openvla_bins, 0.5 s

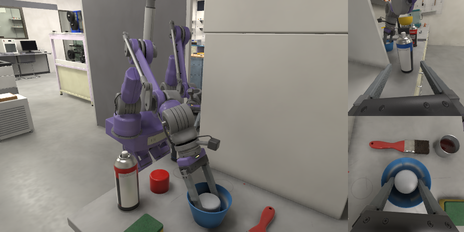R 91 231 593, 34 94 3, -66 26 -71, 65. L 48 38 943, -28 57 -77, -96 -11 27, 80. Camera 476, 1 -94 -35

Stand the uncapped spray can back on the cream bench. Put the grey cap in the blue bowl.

128 124 126 128 128 128 253 128 128 128 128 128 128 255
